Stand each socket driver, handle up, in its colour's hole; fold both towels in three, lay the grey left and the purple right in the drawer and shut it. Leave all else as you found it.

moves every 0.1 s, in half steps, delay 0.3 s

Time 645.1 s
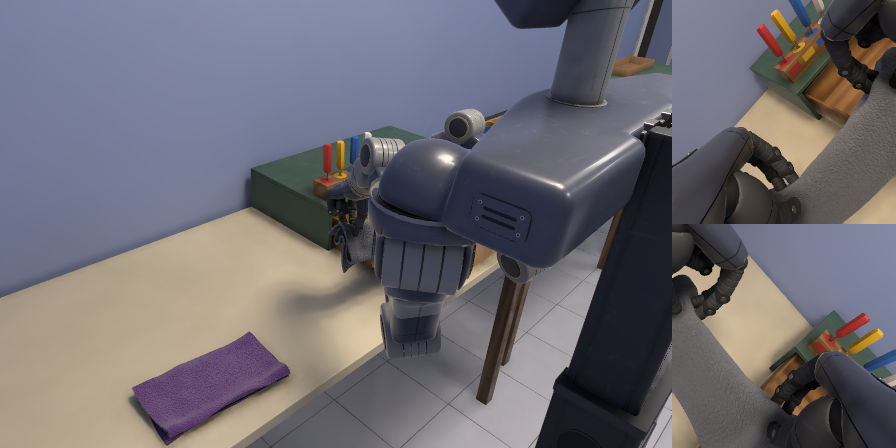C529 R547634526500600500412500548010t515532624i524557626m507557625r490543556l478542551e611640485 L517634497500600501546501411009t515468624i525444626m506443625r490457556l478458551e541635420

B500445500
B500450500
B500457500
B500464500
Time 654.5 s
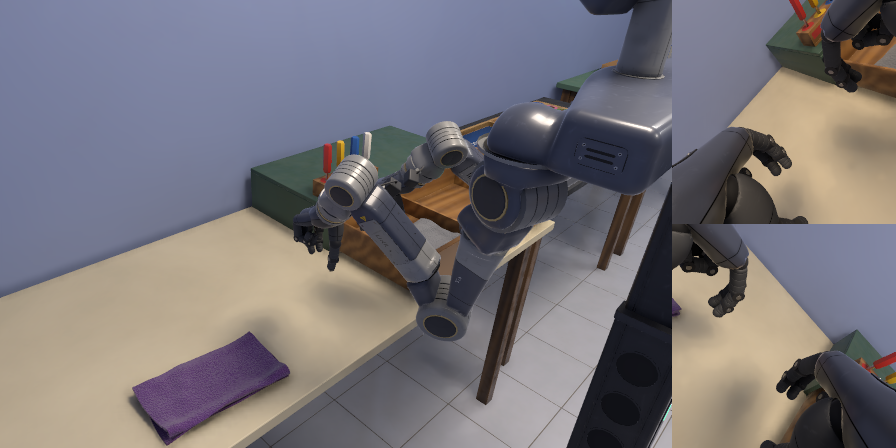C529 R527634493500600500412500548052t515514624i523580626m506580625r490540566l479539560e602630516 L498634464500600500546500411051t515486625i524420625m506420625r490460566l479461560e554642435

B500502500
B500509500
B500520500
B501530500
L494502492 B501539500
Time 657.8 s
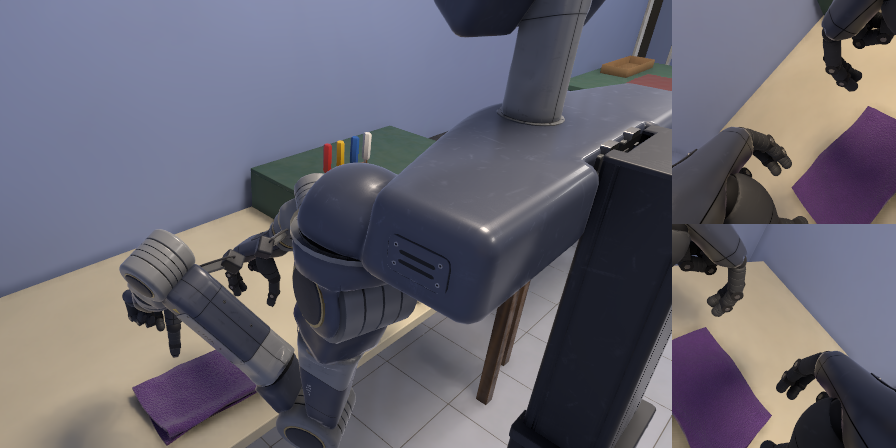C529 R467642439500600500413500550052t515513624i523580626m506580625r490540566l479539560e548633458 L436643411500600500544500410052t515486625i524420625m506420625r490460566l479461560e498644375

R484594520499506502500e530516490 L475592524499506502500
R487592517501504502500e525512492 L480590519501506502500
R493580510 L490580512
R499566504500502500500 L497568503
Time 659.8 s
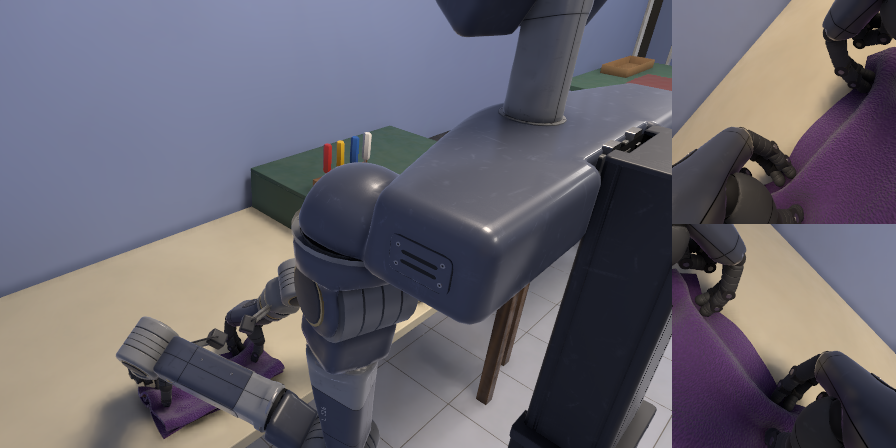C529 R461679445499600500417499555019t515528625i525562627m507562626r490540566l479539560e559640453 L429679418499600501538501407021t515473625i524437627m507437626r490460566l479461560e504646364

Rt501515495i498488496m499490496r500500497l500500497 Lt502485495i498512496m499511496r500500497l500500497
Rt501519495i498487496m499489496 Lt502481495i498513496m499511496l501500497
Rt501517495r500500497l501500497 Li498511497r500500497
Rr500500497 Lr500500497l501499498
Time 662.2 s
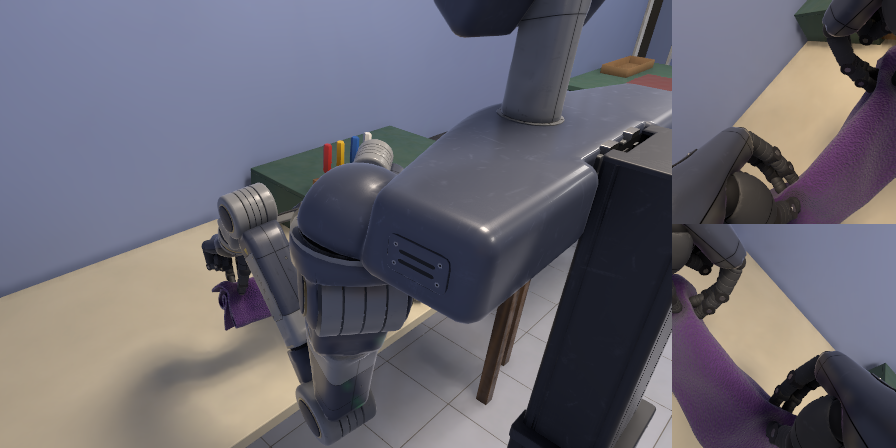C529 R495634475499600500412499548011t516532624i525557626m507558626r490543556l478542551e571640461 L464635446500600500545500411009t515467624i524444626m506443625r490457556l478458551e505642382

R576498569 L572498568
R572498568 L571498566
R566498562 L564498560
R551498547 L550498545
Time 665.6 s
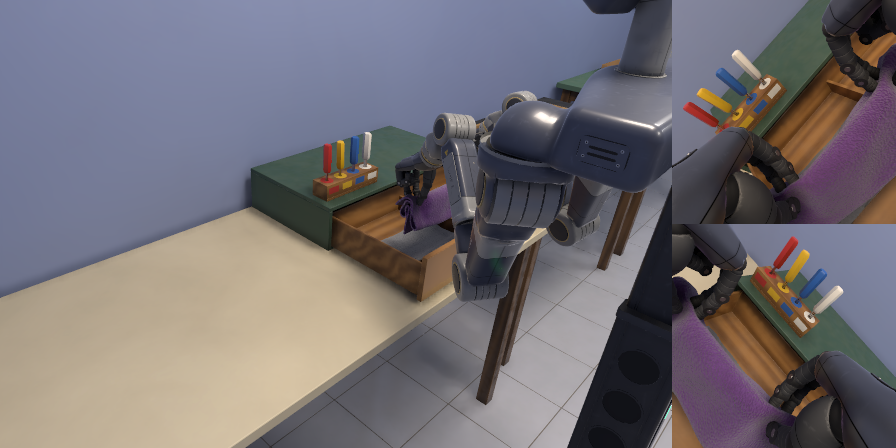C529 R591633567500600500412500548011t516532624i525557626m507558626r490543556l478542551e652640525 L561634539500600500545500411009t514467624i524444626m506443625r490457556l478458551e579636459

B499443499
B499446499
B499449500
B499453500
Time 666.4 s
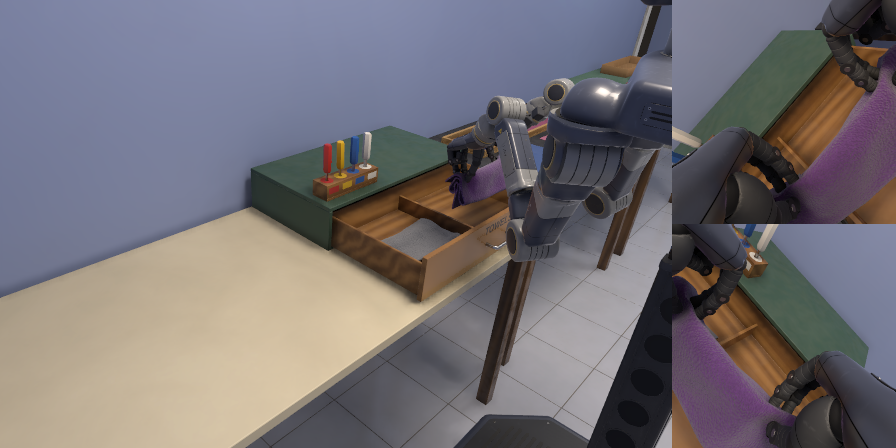C529 R626633601500600500412500548011t516532624i525557626m507558626r490543556l478542551e686640558 L595634572500600500545500411009t514467624i524444626m506443625r490457556l478458551e614636492

B500479500
B500485500
B499491500
hold
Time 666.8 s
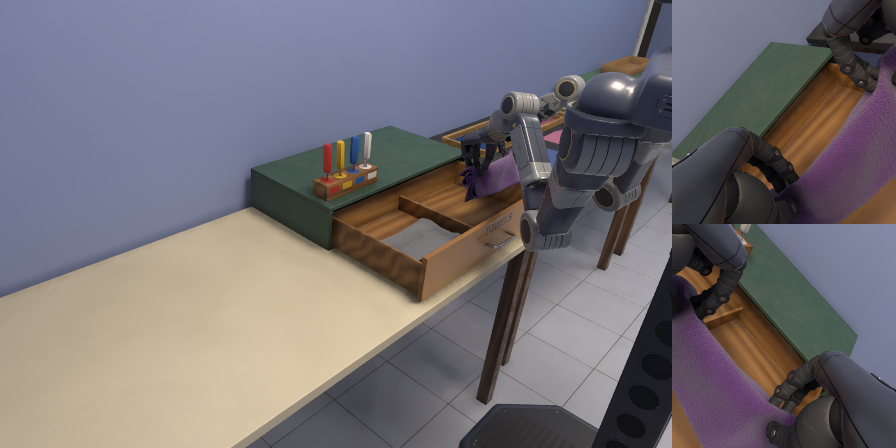C529 R634633609500600500412500548011t516532624i525557626m507558626r490543556l478542551e695640566 L604634581500600500545500411009t514467624i524444626m506443625r490457556l478458551e622636501

hold
hold
hold
hold
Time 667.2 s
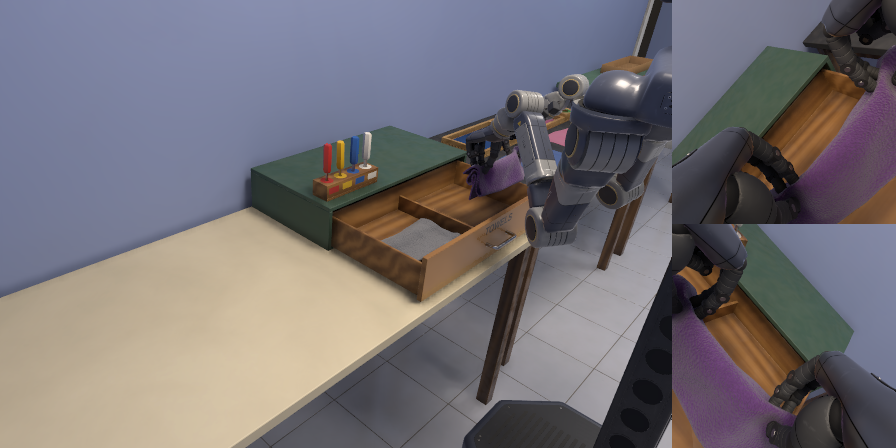C529 R636633610500600500412500548011t516532624i525557626m507558626r490543556l478542551e696640567 L606634582500600500545500411009t514467624i524444626m506443625r490457556l478458551e624636502

hold
hold
hold
R499502496 L499502496500500500500
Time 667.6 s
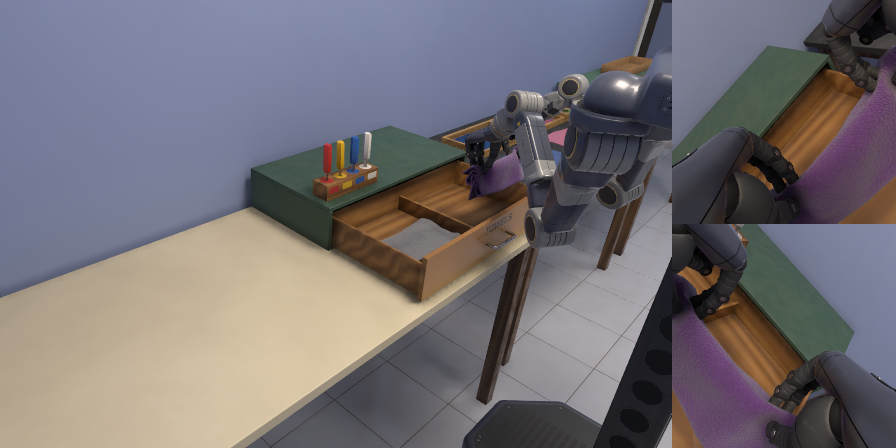C529 R636633610500600500412500548011t516532624i525557626m507558626r490543556l478542551e696640567 L605634582500600500545500411009t514467624i524444626m506443625r490457556l478458551e624636502

R497524497500498500500 L497522495500498500500
R492550498 L495548495
R490576497500498500500 L491574493500496500500t502485495
R488594499 L489592495
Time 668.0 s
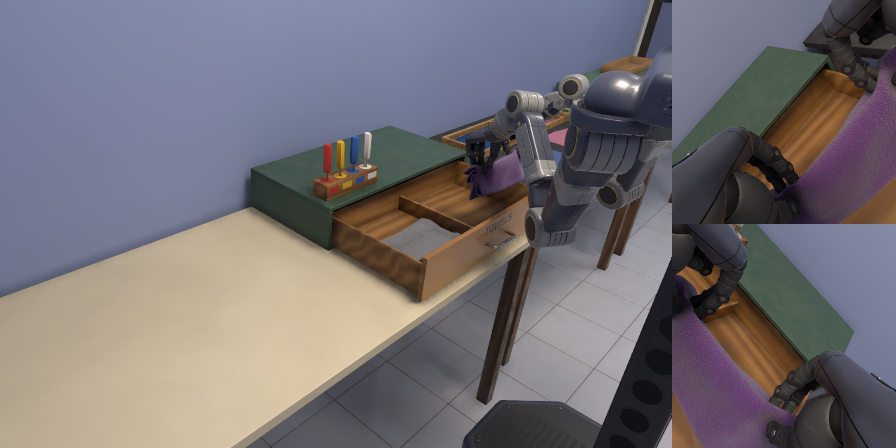C529 R636634610500600500412500548010t516532624i525557626m507558626r490543556l478542551e697641565 L606635582500600500545500411009t514467624i524444626m506443625r490457556l478458551e624636501

R483592508502498501500 L482590505
R476578520 L474578518
R466560534 L462558531
R459546543 L455544541
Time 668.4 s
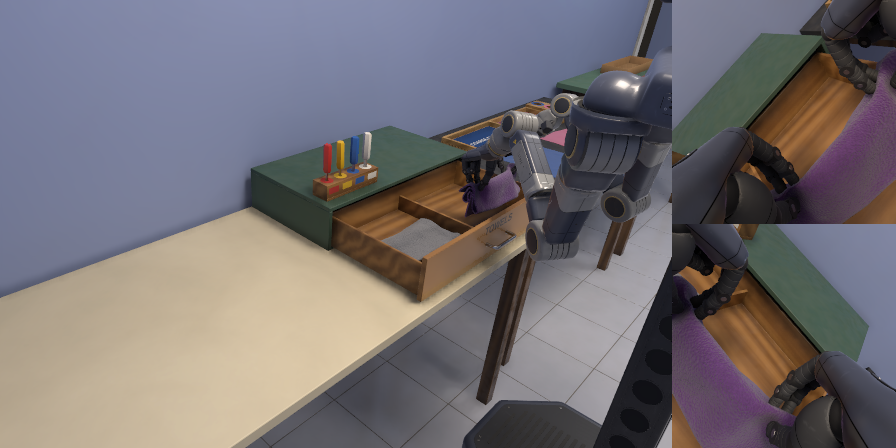C529 R633654611500600499411500546010t516532624i525557626m507558626r490543556l478542551e696645551 L604654583500600499546500411008t514467624i524444626m506443625r490457556l478458551e622641492

R456538546 L452536545
R457534544 L453536543
R463532535 L462534533502498501500
R475532524 L471534521
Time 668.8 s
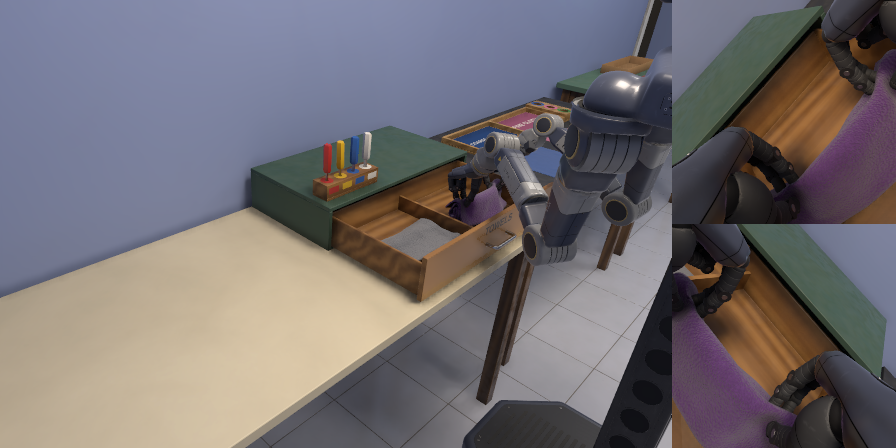C529 R626665619500600499411500546010t516532624i525557626m507558626r490543556l478542551e695644557 L596665590500600499546499411008t514467624i524444626m506443625r490457556l478458551e620640495

R487532509 L483534508
R498528499 L494530498
R501516496 L500520494
Lm500508497
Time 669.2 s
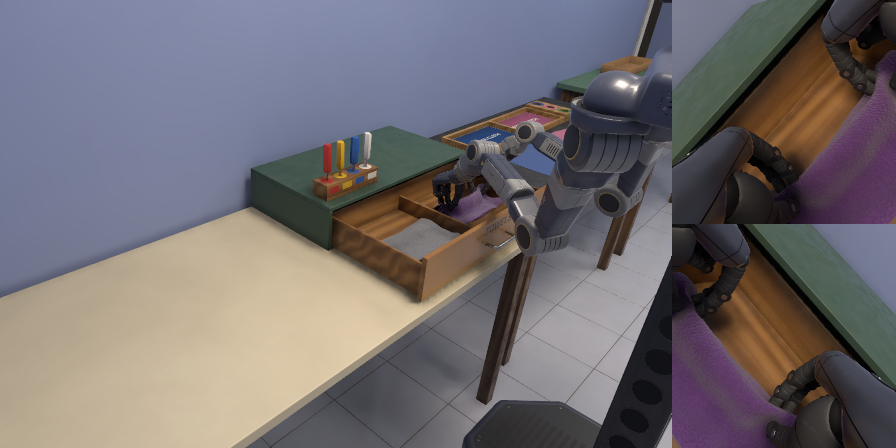C529 R619673626500600499411500546010t516532624i525557626m507558626r490543556l478542551e694643561 L589673597500600500547499412008t514467624i524444626m506443625r490457556l478458551e618638499

hold
hold
Rm499493497 L498508493t502486496m499507497
Rt500504499i499501500m500503499r500499502l500499501 Lt501497499i500497500m500496500r500501502l500501501
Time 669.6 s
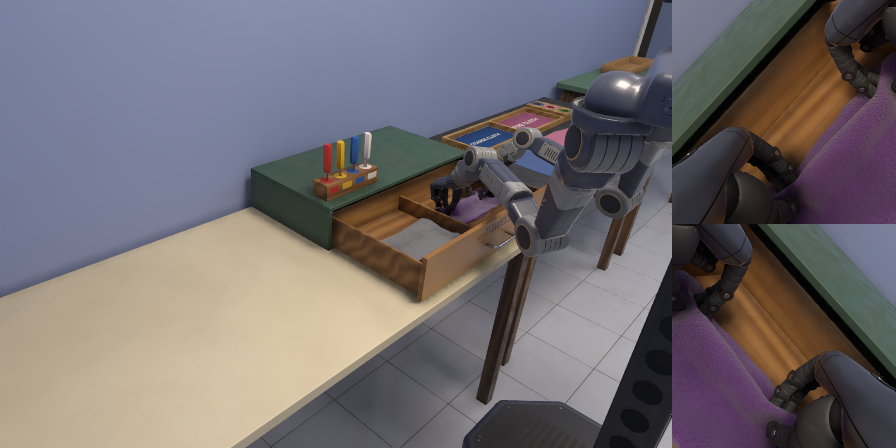C529 R619676626499600500411499546010t516532624i525557626m507558626r490543556l478542551e694643560 L589675597500600501547501412008t514466624i524444626m507443625r490457556l478458551e618638498

R500500500t499483501i500522501m500523501r500500504l501497503 L500506494t500519502i500476502m500477502r500501504l500501503
Rt499468500i500530500m500530500r500498507l501498507 Lt500533500i500464500m500469501r500502508l501503506
R501500498t499466499i499533498m500531499r500499505 Lt500536500i499468499m499467499r500501505l501502507
Rt500472497m500517498l500500504 Lt501529497i499482498m500482498
R502496494t500482497i499509499r500500502 L499498496t500520497i499494499m500493499r500500502
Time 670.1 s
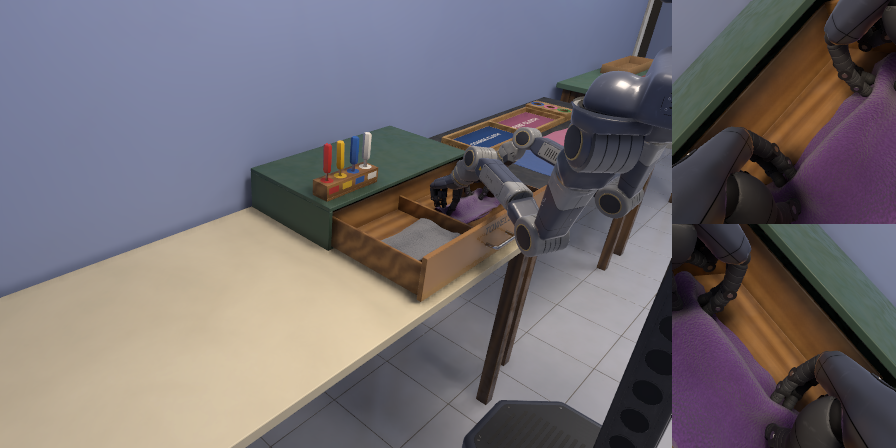C529 R619676626500600500411500546044t515519625i525577627m507578627r490542560l479539555e694643561 L589676597500600500547500412044t515481626i525422628m507422627r490459560l478460554e618638498

Rt499489498i500501500r500500502l500500502 Lt500512497
R501496498 L499496498t499506498r500500502
R499496498t499499500r500499501 L499496498t499501499
R499494498t499502500r500499501 L501494498t499497500r500501501
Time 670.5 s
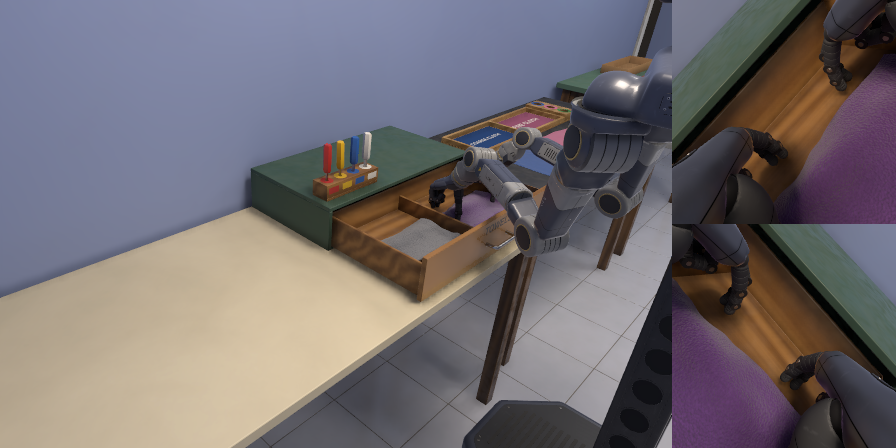C529 R619676626500600500411500546090t516490623i524596626m507595625r490541564l478539559e694643560 L589676597500600500547500412091t516511623i523404626m506405625r490459564l479461559e618638498

R499490498t499505501 L501490498t499492502
R501486498t500508502 L501486498t500491502
R501482498 L501482498
R501476498t500505501e504494516 L501476498
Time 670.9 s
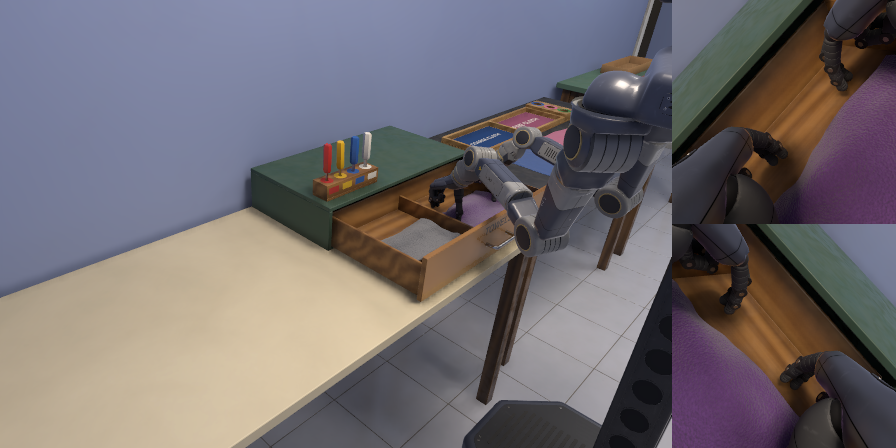C529 R619675626500600500411500546089t515491623i524596626m507595625r490540566l478539560e694643561 L589675597500600500547500412089t515509623i523404626m506405625r490460566l479461559e618638498

R499470496 L501470498
R506464493t500501500 L505466491
R513458485 L513460485
R519446478 L519448478
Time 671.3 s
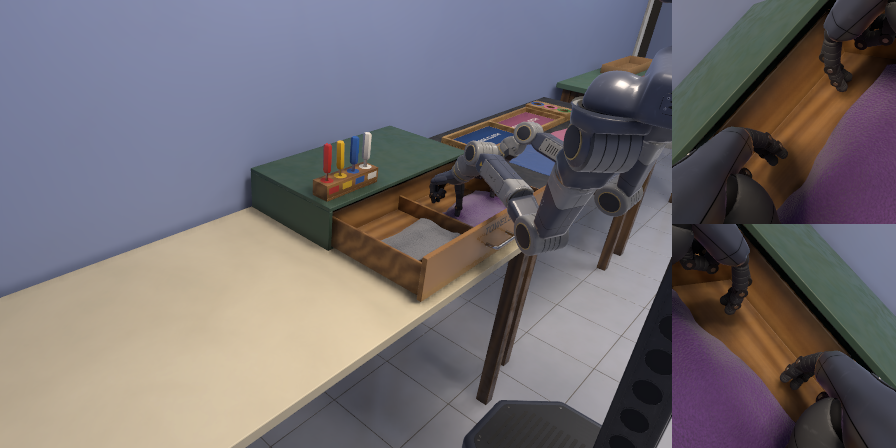C529 R619670626500600500411500546082t515498625i524596626m507595625r490540566l478539560e694642563 L589670597500600500547500412083t515502624i523404626m506405625r490460566l479461559e618637499

R522434473 L522436475
R524430473 L524432473e515496506
R523436475 L523438475
R518450480 L517452482
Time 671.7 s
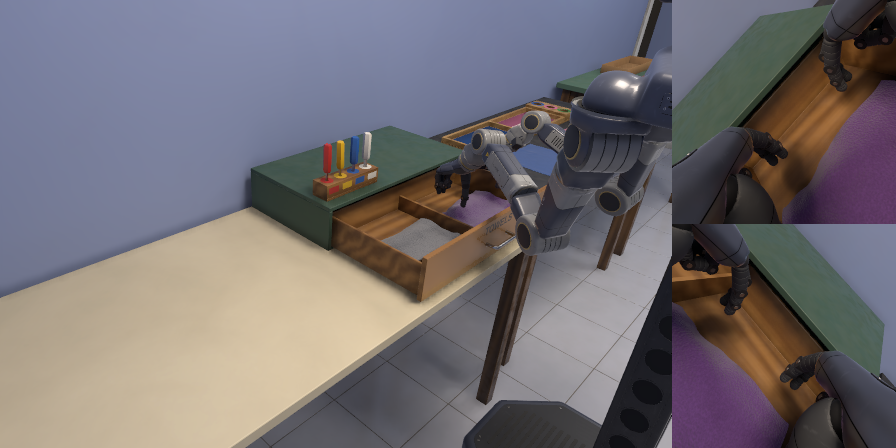C529 R623659622499600500411499546082t515498624i524596626m507595625r490540566l478539560e695642562 L593659593500600500547500412083t515502624i523404626m506405625r490460566l479461559e619638499

R510466486 L510468488
R504482493 L504482493
hold
hold
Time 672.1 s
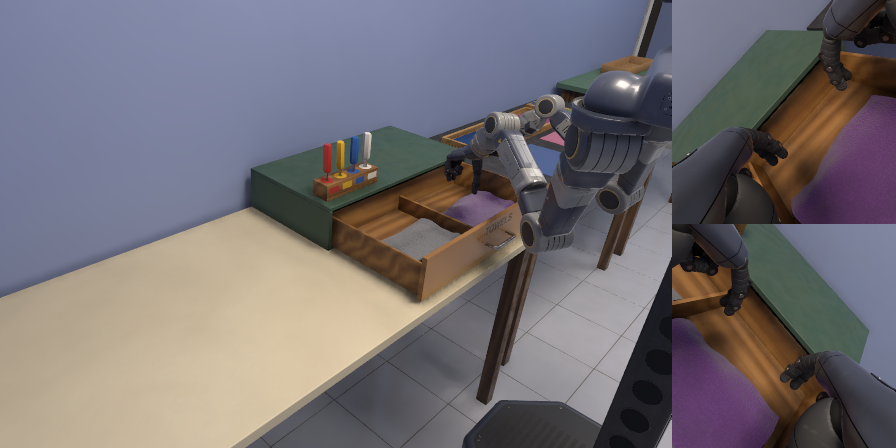C529 R627648618499600500411499547082t515498624i524596626m507595625r490540566l478539560e695642564 L597648589500600500547500412083t515502624i523404626m506405625r490460566l479461559e622637500

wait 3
R497498495 L499500496
hold
L499498496
L499498496
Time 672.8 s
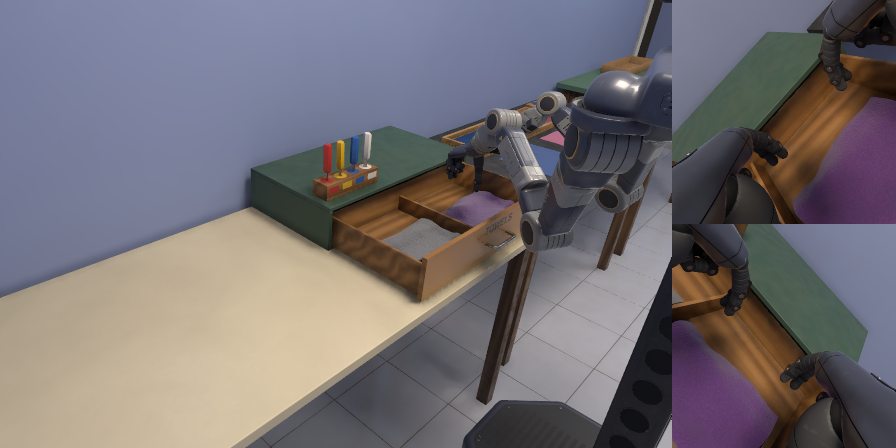C529 R627647618500600500411500546082t515498624i524596626m507595625r490540566l478539560e695642565 L597648589500600500547500412083t515502624i523404626m506405625r490460566l479461559e622637500

hold
L499502498t500494501i500503500m500504500
L499516496t500486501i500511500m500512500
L498534491500502500500t500487500i500511500m500512500
L497542489t500490500i500510500m500512500
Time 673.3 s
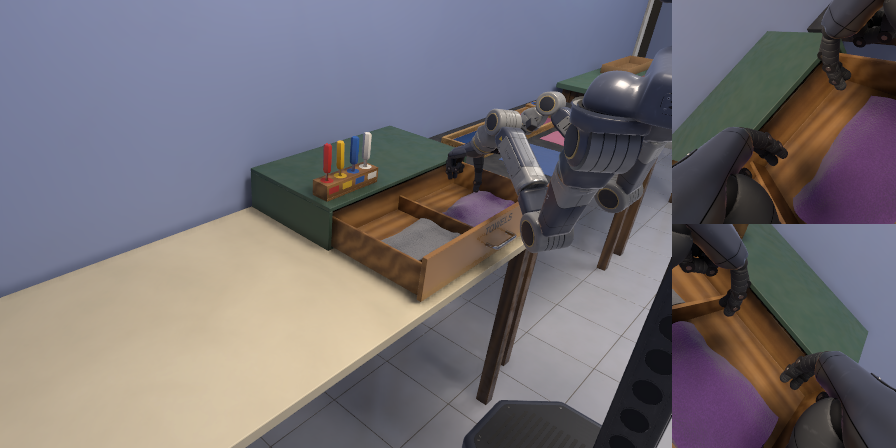C529 R627647618500600500411500546082t515498624i524596626m507595625r490540566l478539560e695642565 L597648589500600500547500412082t515502624i523405626m506405625r490460566l479461559e622637500

L494544490t500491500i500511500m500506500
L496544491500502500500t500497500i500504500m500505500
L498542491t500498500i500505500m500504500
L498538493t500502500i500501500m500501500
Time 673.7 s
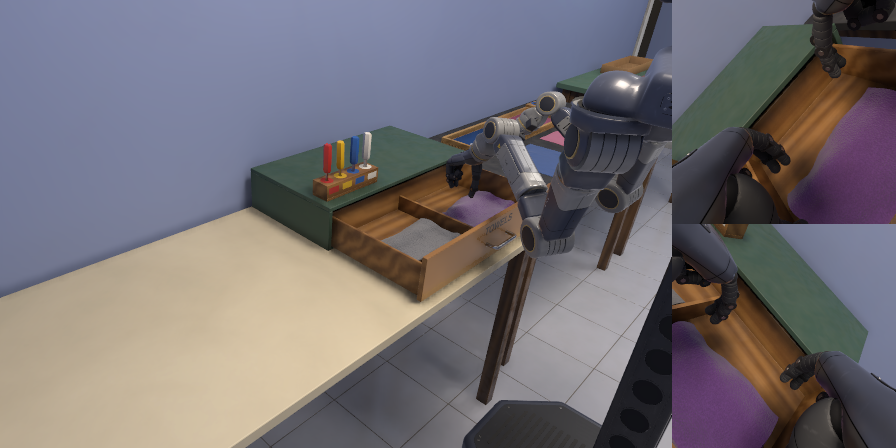C529 R627647618500600500411500546082t515498624i524596626m507595625r490540566l478539560e695642565 L596657588500600500546500411051t515486625i523420626m506420625r490460566l479461559e621640495

L499532496502500501500t500492499i500506499m500504499r500500499
L499528498t500497500i500501500m500501500r500499500
L501526498t500492499i500504499m500505499r500500499
L501526496t500502500i500499500m500499500r500500501
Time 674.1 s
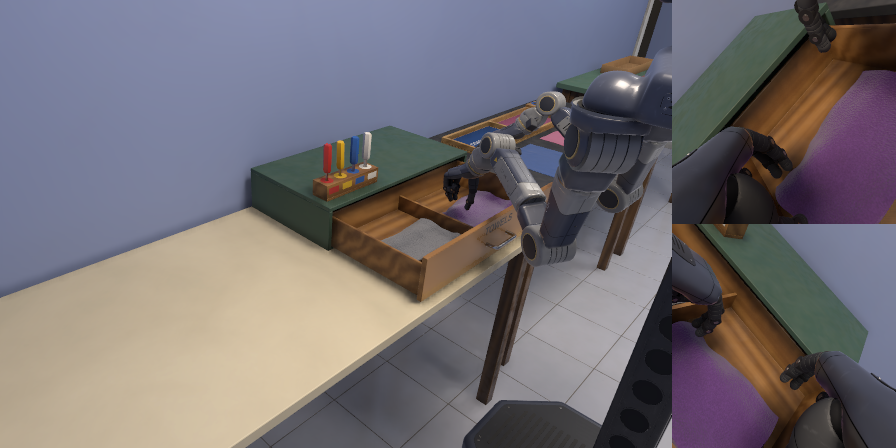C529 R627647618500600500411500546082t515498624i524596626m507595625r490540566l478539560e695642565 L596665587500600500546500411047t515485625i523423626m506423625r490460566l479461559e621641491

L501524496m500499500
L501524498
L501524498
L499522498
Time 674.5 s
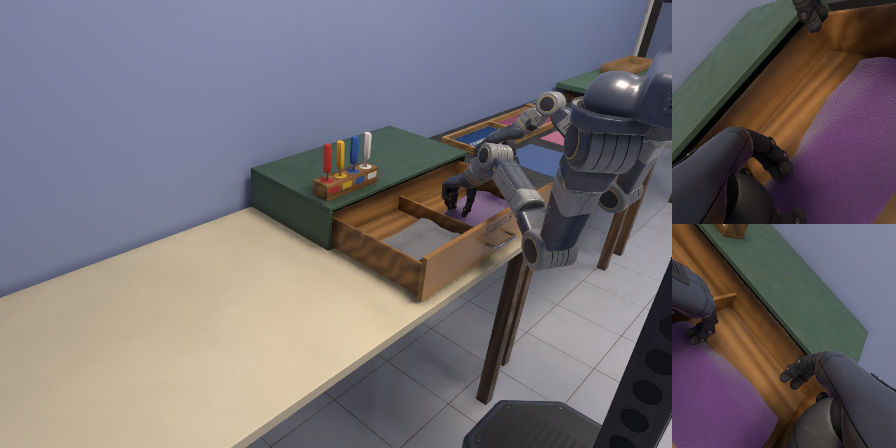C529 R627647618500600500411500546082t515498624i524596626m507595625r490540566l478539560e695642565 L596671587500600500546500411039t515480624i523426625m506426625r490460566l479461559e620642489

L499518496
L501498496
L501474496i501500500
L501458496m500500501
